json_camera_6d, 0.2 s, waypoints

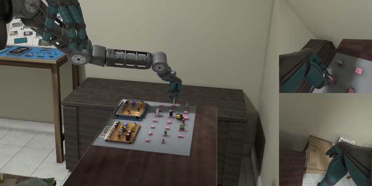R -163 -115 824, -2 94 34, 78 23 -58, 96, tips 15 -12 123, 21 106 124, 4 106 125, -13 107 122. L 167 24 1828, -1 94 34, -67 24 -70, 4, tips 15 -32 124, 16 -58 126, 7 -44 70, -10 -41 62. Base. Camera 682, 2 -94 -34
{"right": {"position": [-0.163, -0.115, 0.824], "rotation": [0.620, -0.254, 0.742, 0.784, 0.226, -0.577], "gripper": 0.096, "thumb": [0.015, -0.012, 0.123], "index": [0.021, 0.106, 0.124], "middle": [0.004, 0.106, 0.125], "ring": [-0.013, 0.107, 0.122]}, "left": {"position": [0.167, 0.024, 1.828], "rotation": [0.739, 0.235, -0.631, -0.673, 0.239, -0.700], "gripper": 0.004, "thumb": [0.015, -0.032, 0.124], "index": [0.016, -0.058, 0.126], "middle": [0.007, -0.044, 0.070], "ring": [-0.010, -0.041, 0.062]}, "base": [0.000, 0.000, 0.000]}

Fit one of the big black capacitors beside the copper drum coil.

{"right": {"position": [-0.163, -0.114, 0.824], "rotation": [0.620, -0.254, 0.743, 0.785, 0.226, -0.577], "gripper": 0.096, "thumb": [0.015, -0.012, 0.123], "index": [0.021, 0.106, 0.124], "middle": [0.004, 0.106, 0.125], "ring": [-0.013, 0.107, 0.122]}, "left": {"position": [0.158, 0.015, 1.819], "rotation": [0.637, 0.267, -0.723, -0.770, 0.202, -0.605], "gripper": 0.000, "thumb": [0.016, -0.041, 0.122], "index": [0.017, -0.049, 0.123], "middle": [0.007, -0.044, 0.067], "ring": [-0.010, -0.041, 0.059]}, "base": [0.000, 0.000, 0.000]}
